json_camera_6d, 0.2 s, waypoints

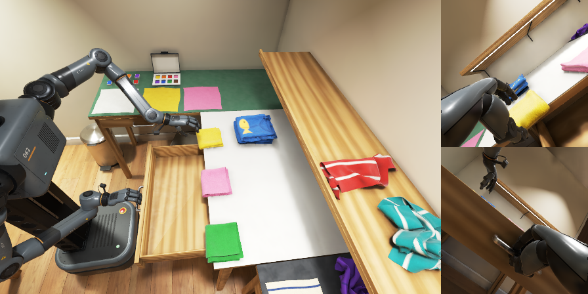R -413 261 1080, 68 40 61, 72 -50 -48, 0, tips 17 45 121, 24 55 123, 6 53 123, -14 58 120. L -159 -80 1157, 47 52 71, -88 36 32, 60, tips 17 -8 124, 27 -85 124, 6 -85 124, -16 -85 121. Base. Camera 1721, 5 -64 -77
{"right": {"position": [-0.413, 0.261, 1.080], "rotation": [-0.111, -0.767, 0.632, 0.721, -0.500, -0.480], "gripper": 0.000, "thumb": [0.017, 0.045, 0.121], "index": [0.024, 0.055, 0.123], "middle": [0.006, 0.053, 0.123], "ring": [-0.014, 0.058, 0.120]}, "left": {"position": [-0.159, -0.080, 1.157], "rotation": [0.092, 0.771, -0.630, -0.876, 0.364, 0.317], "gripper": 0.060, "thumb": [0.017, -0.008, 0.124], "index": [0.027, -0.085, 0.124], "middle": [0.006, -0.085, 0.124], "ring": [-0.016, -0.085, 0.121]}, "base": [0.000, 0.000, 0.000]}

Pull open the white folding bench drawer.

{"right": {"position": [-0.420, 0.260, 1.074], "rotation": [-0.107, -0.768, 0.631, 0.717, -0.500, -0.487], "gripper": 0.000, "thumb": [0.022, 0.073, 0.105], "index": [0.023, 0.038, 0.116], "middle": [0.006, 0.047, 0.120], "ring": [-0.014, 0.054, 0.119]}, "left": {"position": [-0.160, -0.080, 1.156], "rotation": [0.092, 0.771, -0.629, -0.875, 0.364, 0.318], "gripper": 0.060, "thumb": [0.017, -0.009, 0.124], "index": [0.027, -0.085, 0.124], "middle": [0.006, -0.084, 0.124], "ring": [-0.016, -0.085, 0.121]}, "base": [0.000, 0.000, 0.000]}
